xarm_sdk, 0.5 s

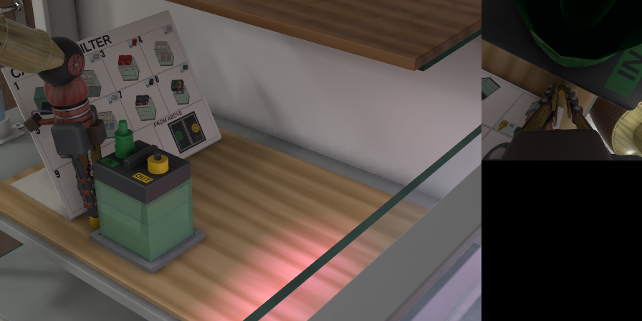R 459 61 907, 8 -9 -99, -75 -66 0, 13. Base. Camera -50 -1042 1681, 53 69 -50, 79 -61 0
arm.set_servo_cartesian([459.1, 61.2, 906.5, -180.0, -7.1, -48.6])
arm.set_gripper_position(86)
base.move(0.0, 0.0, 0.0)

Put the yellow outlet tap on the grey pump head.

arm.set_servo_cartesian([454.4, 61.3, 981.2, -179.7, -5.9, -41.9])
arm.set_gripper_position(1)
